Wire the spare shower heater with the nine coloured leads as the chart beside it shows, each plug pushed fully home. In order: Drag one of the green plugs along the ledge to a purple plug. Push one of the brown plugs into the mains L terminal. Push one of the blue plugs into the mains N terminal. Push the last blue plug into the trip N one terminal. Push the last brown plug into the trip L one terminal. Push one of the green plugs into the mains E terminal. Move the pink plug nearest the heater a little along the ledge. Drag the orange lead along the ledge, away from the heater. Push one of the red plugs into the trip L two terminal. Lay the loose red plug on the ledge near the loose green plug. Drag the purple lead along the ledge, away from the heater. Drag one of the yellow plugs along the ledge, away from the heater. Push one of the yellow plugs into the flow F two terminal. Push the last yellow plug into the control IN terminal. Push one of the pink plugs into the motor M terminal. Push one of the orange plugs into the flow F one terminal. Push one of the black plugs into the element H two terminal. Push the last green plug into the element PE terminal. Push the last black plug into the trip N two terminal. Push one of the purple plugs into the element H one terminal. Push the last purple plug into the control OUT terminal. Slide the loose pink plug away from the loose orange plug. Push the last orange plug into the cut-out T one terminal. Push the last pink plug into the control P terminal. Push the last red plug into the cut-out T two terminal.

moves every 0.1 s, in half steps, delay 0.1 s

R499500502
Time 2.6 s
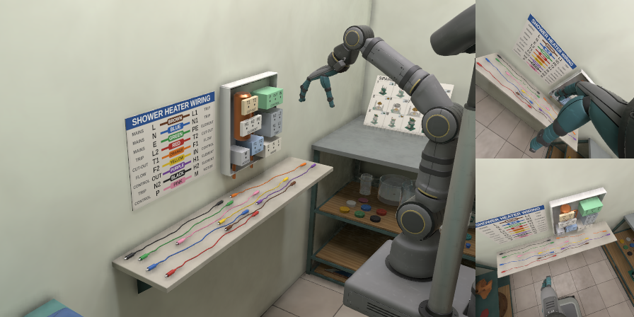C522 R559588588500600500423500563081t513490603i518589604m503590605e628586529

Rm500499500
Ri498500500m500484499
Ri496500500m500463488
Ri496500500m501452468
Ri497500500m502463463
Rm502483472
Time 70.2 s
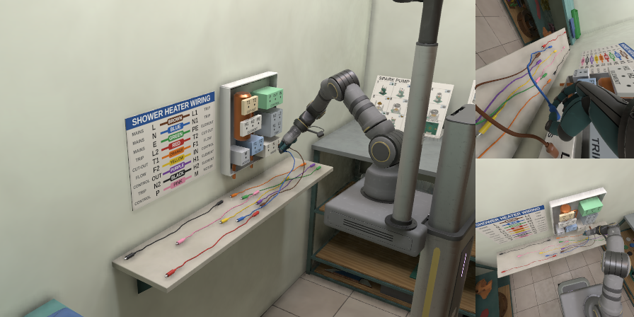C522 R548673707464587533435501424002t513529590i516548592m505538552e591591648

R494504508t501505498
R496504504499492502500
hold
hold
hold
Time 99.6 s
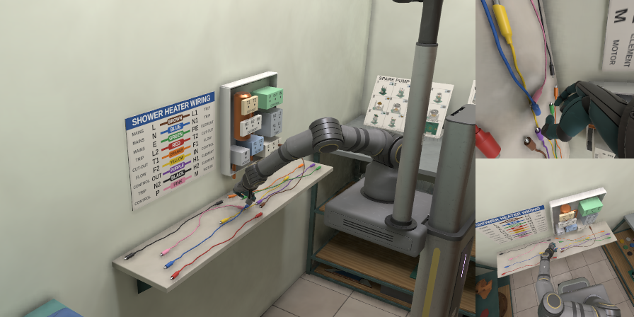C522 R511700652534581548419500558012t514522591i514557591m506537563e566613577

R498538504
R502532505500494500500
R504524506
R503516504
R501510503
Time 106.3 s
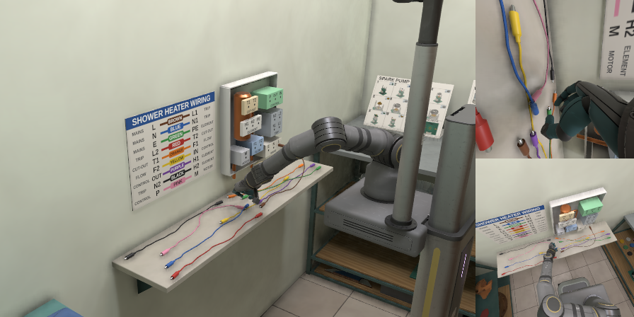C522 R511698652527581552411500546012t515522591i514557591m506537563e568609576

hold
hold
R499498502
hold
R499498502
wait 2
R501516498491504505500
R500532496484506510500
R502544496481506511500
R503544499482506509500
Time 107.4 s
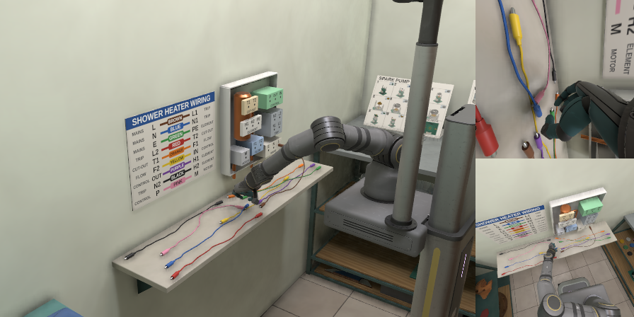C522 R511701652525585547412500548012t515522591i514557591m506537563e567610578

R504540502
R504536504
R502526505
hold
R501506503
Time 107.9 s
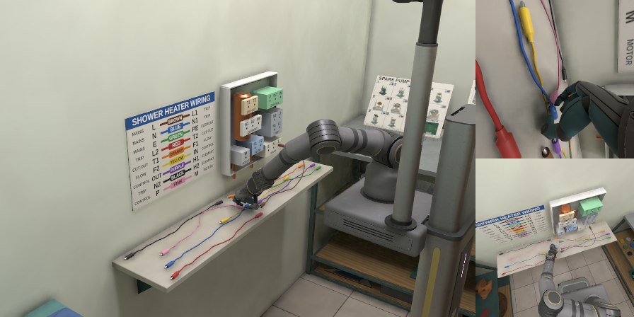C522 R511708652524587542413500550012t515522591i514557591m506537563e565613580

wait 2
Rt500499499
Rt500502499i500498500
Rt500504500i500495501
hold
Ri500495500
Rt500502500i501495500
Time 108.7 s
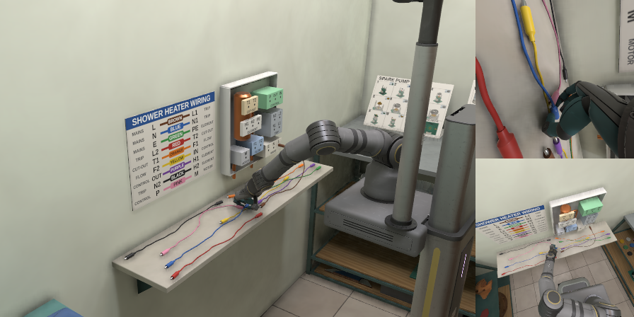C522 R511708652524587542413500549006t514526591i515552592m506537563e565613579

Rt500502500i501495500
Rt500502500i501495500
Rt500498500i500499500
Rt501503497i501496497m500500499
Rt501508495i501492495m500500497
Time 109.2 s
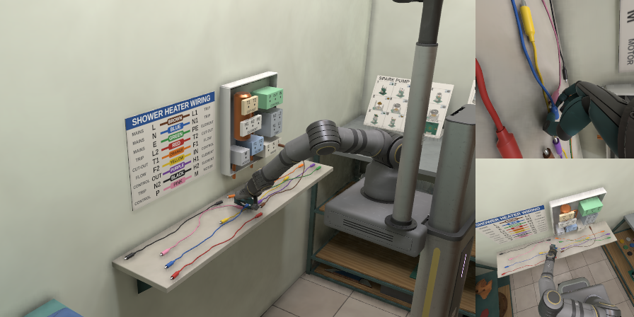C522 R511708652524587542413500549004t515526591i516548592m506537562e565613579

Rt501512494i502490494
Rt500506498i501494497m500500497
Rt500503500i500496499m500500497
Rt500503499i500497499m500500498
Rt501505498i501495498m500500498
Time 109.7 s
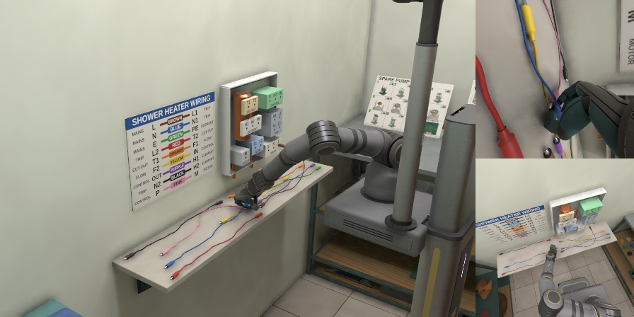C522 R511708652524587542413500549000t515530589i516544590m506537557e564613579

Rt500507497i501494497m500500498
Ri501494498m500500498
Rt500506498m500500498
Rt501507498i501494498m500500498
Rt501507497i501494497
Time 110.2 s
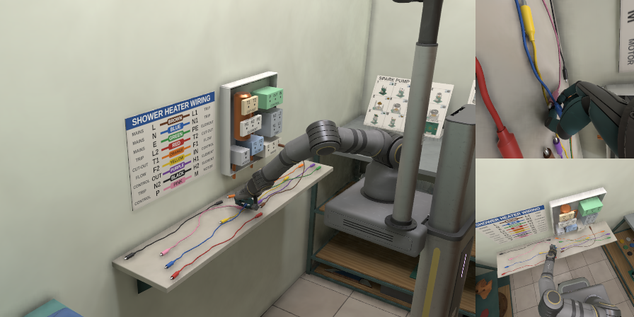C522 R511708652524587542413500549000t515533589i517541590m506537554e565613580

Rt501506498i501495497m500500499
Rt501508497i501493496
R501496503t501509496
R501488503t501510495i502491494
R501482503t501511494i502491494
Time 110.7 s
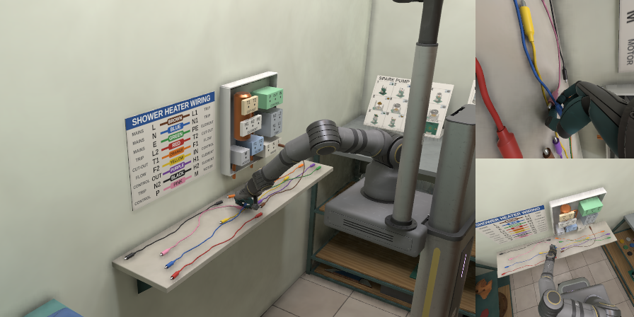C522 R511708652524587542413500549000t515534590i517541590m506538553e565613580

R501474503t501507496i501494496
R502472501t501505498i501495498
R501472503
R501478503i501496498
Rt501506497
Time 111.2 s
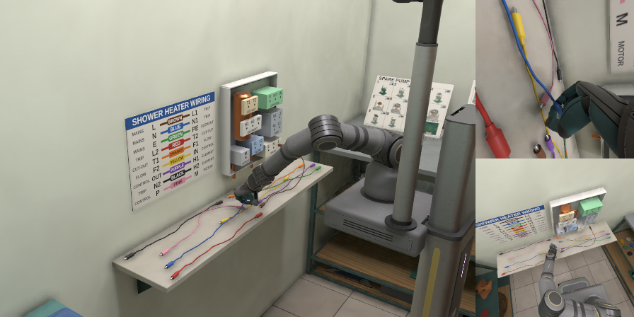C522 R511703652524587542413500549000t515533590i517541591m506538553e566609580

Ri501496497
Rt501508496i500495496
Rt502509495i500493495
Rt502510495i500492495
Rt502509495i501492495
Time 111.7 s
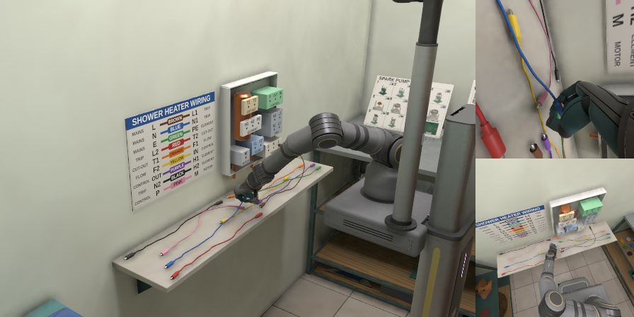C522 R511702652524587542413500549000t513534590i516541591m506537553e566608580

Rt502505497i501495497
hold
R505500498503502499500
R511502492504504497500
R517504484507508495500
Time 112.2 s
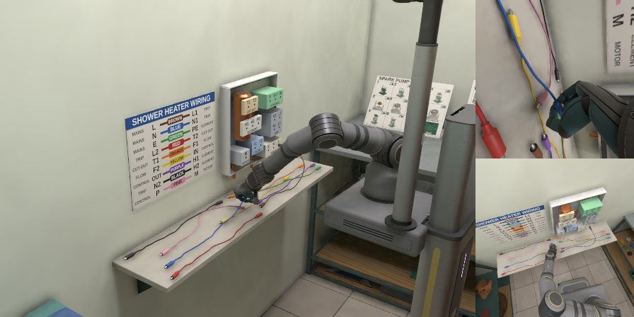C522 R512702651525587543413500550000t513534590i516541591m506537553e566608579

R520504478510510494500
R523506476510510494500
R523506476510510494500
R521510479510508494500
R517514484509508495500
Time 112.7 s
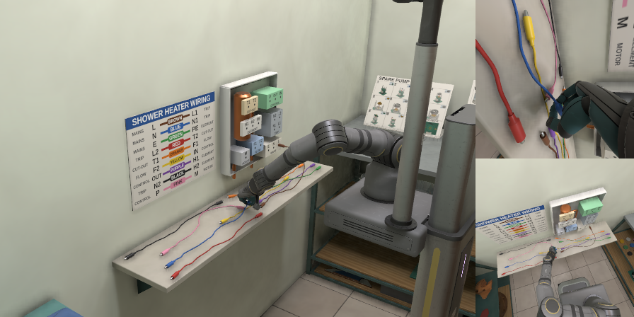C522 R516703647531583547417500555000t513534590i516541591m506537553e569612572

R512518490506506496500
R507520495
R503518499
R500516500
hold
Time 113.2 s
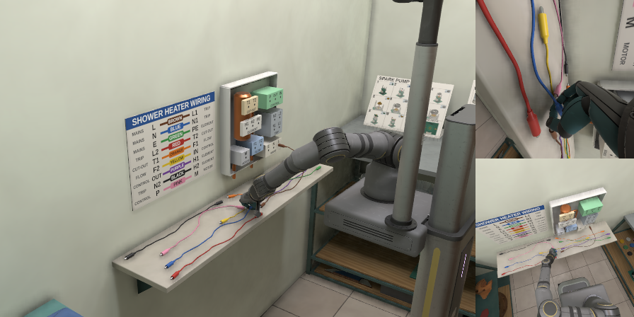C522 R517707645534581548418500558000t513534590i516541591m506537553e569616570

hold
R502502501
hold
hold
hold
Ri501496497
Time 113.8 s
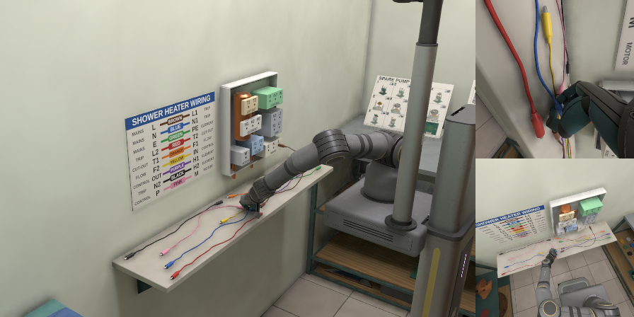C522 R517708645534581548418500558000t513534590i516541591m506537553e569617570

Rt502502498i500500498m500500502
Rt501495500i499508500m500498503
Rt500489501i498514501m499499507
Rt500488502i498513501m499500505
Ri498511500m500500505
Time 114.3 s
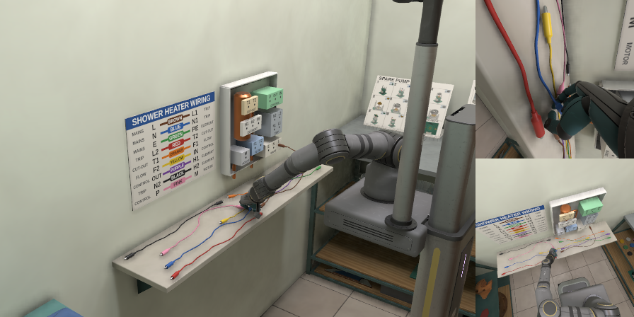C522 R517708645534581548418500558007t514526591i515554592m505536558e569617570

Rt500496500i498507499m500500504
Ri499503499m500500505
Ri500499500m500501502
hold
hold
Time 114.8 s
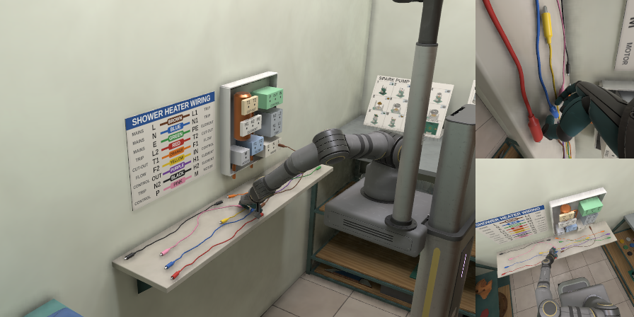C522 R517708645534581548418500558013t514522591i514558592m505537563e569617570

Ri500499500
Ri500499500
hold
hold
hold
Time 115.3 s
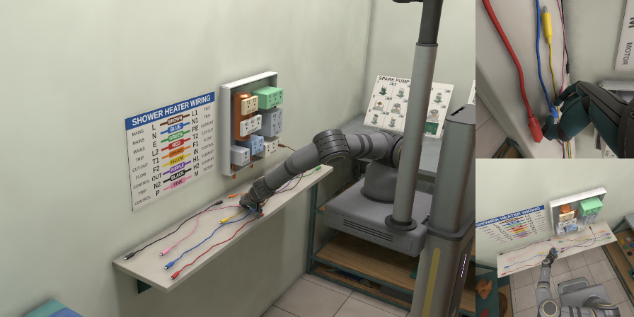C522 R517708645534581548418500558013t514522591i514557592m505537562e569617570

hold
R500500504500488500500
R500498504500478500500
R500498504500468500500
R500498504500464500500
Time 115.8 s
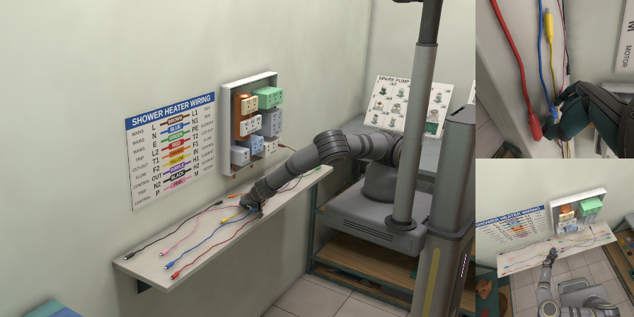C522 R517707646529581551413500550013t514522591i514557592m505537562e569617569

R500502504500466500500
R501506507500470500500
R500506504500480500500
R501504503
hold
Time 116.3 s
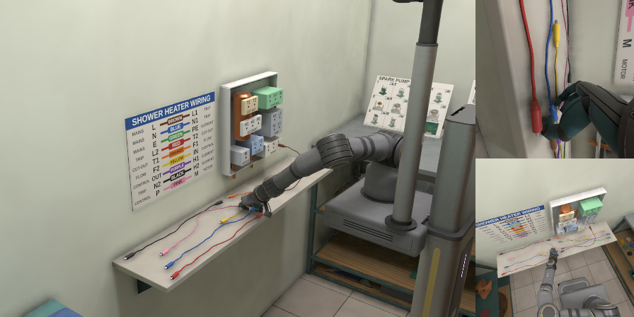C522 R517708646520581556406500534013t514522591i514557592m505537562e571619567

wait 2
Rt501502500i501497500
Rt501505500i501495500
hold
Ri500495500
Ri500495500
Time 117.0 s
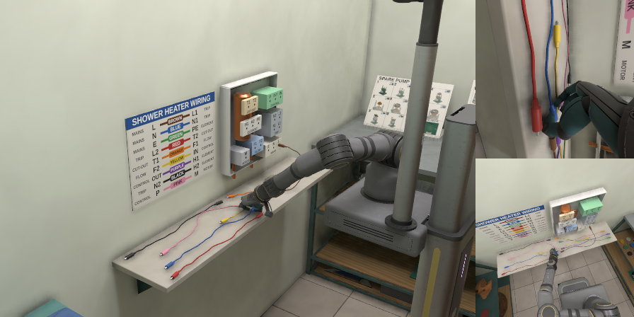C522 R517708646519581556406500533006t514526590i515553591m505537562e571619566

Ri500495500
Rt500502500i500495500
Rt500502500i500495500
Rt500500499i500499499
Rt501504497i501495497m500500498
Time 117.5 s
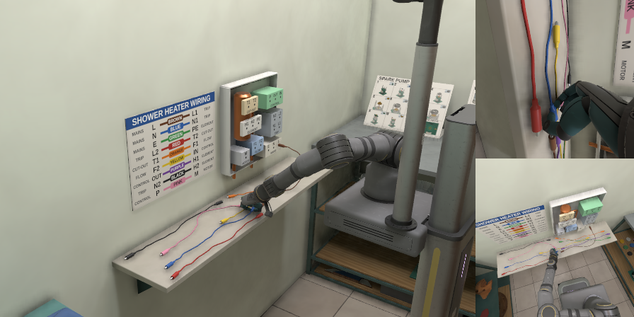C522 R517708646519581556406500533003t514527591i515549592m505537562e571619566

Rt501509495i502491494m500500497
Rt501511495i502490494
Rt501511495i502489494m500500497
hold
Rm500500497
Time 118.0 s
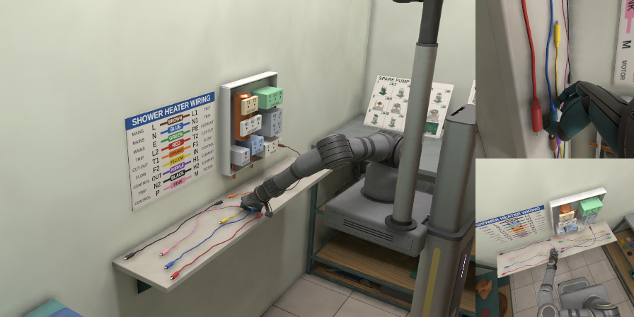C522 R517708647519581556406500533001t514528589i518548591m505537558e571619566

Ri500489494
hold
Rm500500498
hold
hold
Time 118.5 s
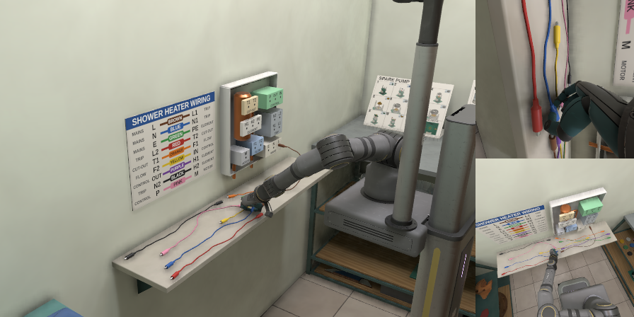C522 R517708646519581556406500533002t514528589i516548591m505537555e571619566

Rt503511495m500500498
hold
hold
R501500503
R502488505498500499500
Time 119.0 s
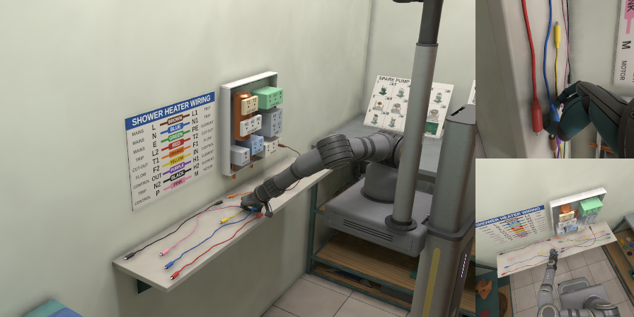C522 R517708646519581556406500533002t515528590i516547591m505537554e571619566

R501474512
R504462533494498495500t501508497i501493496m500501499
R506456559488498492500t501504498i500496498
R516458590484496488500
R525460613481492484500
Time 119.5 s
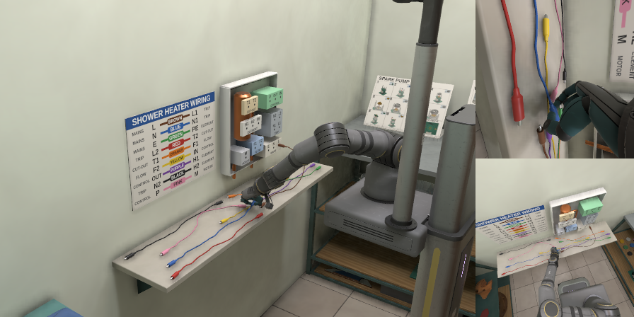C522 R518702653522583552405505532003t515528590i515548591m505538553e568608576

R536462625483488485500
R548464629484484488500t501505498i501495497
R560464628487480491500t500507498i501494497
R568464623487476494500t500505499i501495498e546436655
R575460620493470496500t500507498i501494497e558444636
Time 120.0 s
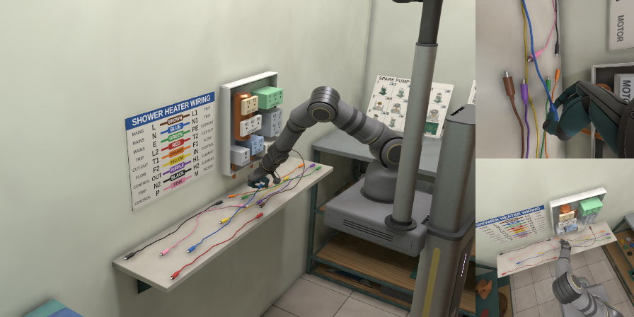C522 R527696677524586546403517520003t515528590i515548591m505538553e569592608

R578456612494464499500t501505498e562454618
R577450605496458503500i501495497
R575448597497452505500t501506498i501494497
R566448584498450508500t501507497i502493496
R557450570499448511500t501508496i502492495
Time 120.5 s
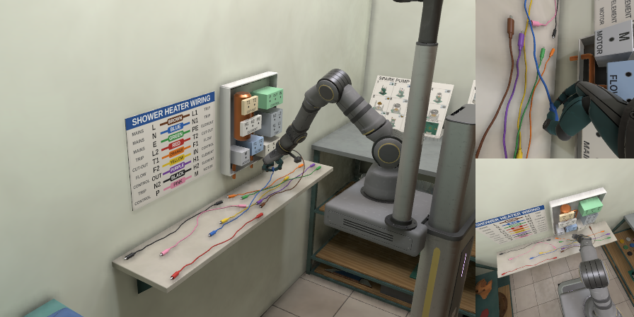C522 R540686698509587549401515492002t516528590i516548591m505538553e580585628

R543454557499448511500t501510495i502490494
R532458547497448510500t501511495i501489494
R522462536498448508500
R517466529496448507500
R513470520496448507500t501511494
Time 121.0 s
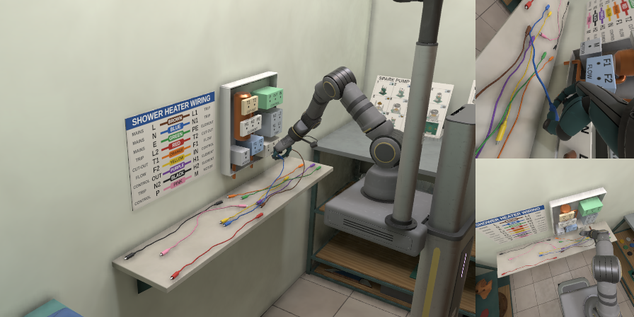C522 R546678707486587547410509458002t515528590i516547591m505538553e585586637

R511474514496450509500
R513478506496450509500
R514480503496450509500t501507497i501493496
R516484499496452507500t501504498i500495497
R513488500496458507500
